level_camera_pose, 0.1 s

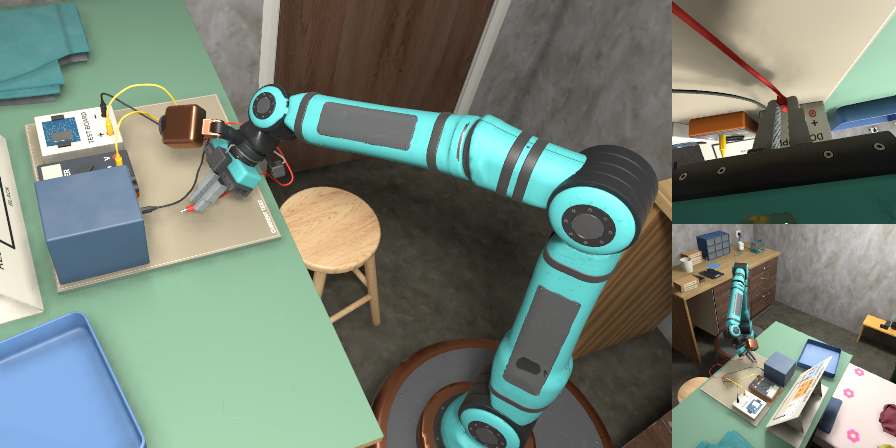R -124 932 788, -59 73 -35, 51 0 -86, 11. Camera 986, 11 77 63, 99 -14 0
R469733447441573465551500414011

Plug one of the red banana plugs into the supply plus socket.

R463734432437572472541500409000
